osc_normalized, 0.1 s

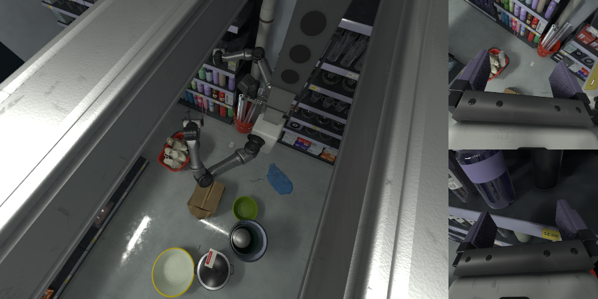R 664 -540 1306, 37 -92 -14, -93 -38 0, 94. L 425 294 1510, 41 -73 -55, -88 -47 -3, 94. Base. Camera -8 765 2518, 16 -34 -92, -90 -44 0

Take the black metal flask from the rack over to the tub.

[-0.001, -0.009, 0.000, 0.000, 0.000, 0.000, -1.00, 0.000, 0.000, 0.000, 0.000, 0.000, 0.000, -1.00, 0.000, 0.000, 0.000]
